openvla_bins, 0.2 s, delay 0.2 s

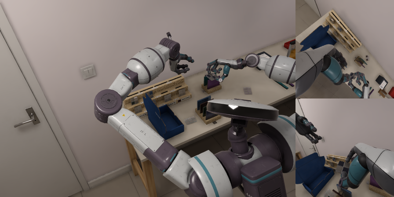R 394 -133 1700, -60 74 29, -61 -66 43, 25, tips 24 27 134, 25 88 136, 9 56 79. L 231 -196 1574, 84 4 54, 47 -55 -69, 32, tips 22 -31 153, 30 -84 154, 6 -84 154. Base. Camera 1361, -11 -73 -67

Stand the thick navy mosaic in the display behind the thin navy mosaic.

108 117 112 128 134 145 22 128 128 128 128 128 128 128 128 128 128 128 128 128 128 128 69 128 128 128 128 128 128 128 128 128 128 128 128
